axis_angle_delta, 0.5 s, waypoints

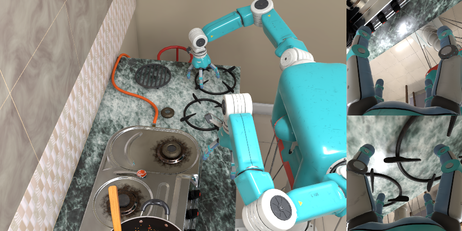R 341 -542 80, -15 3 -99, -97 20 15, 122, tips 0 -68 123, 68 0 123, 0 68 123, -67 0 123. L 347 120 340, 0 -1 -100, 0 -100 1, 126, tips 0 73 123, 73 0 123, 0 -73 123, -73 0 123. Base. Camera 549 844 1299, -3 -68 -73, -100 6 -1

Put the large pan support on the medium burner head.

right position: -2.3 -6.1 -1.4; rotation: 0.15 0.35 0.93 2.4; gripper: 12.1; thumb: 0.0 0.1 0.0; index: 0.0 0.0 0.0; middle: 0.0 -0.2 0.0; ring: 0.0 0.0 0.0
left position: 0.1 0.0 0.1; rotation: 0.77 0.63 -0.06 0.4
base: -0.1 0.0 0.0
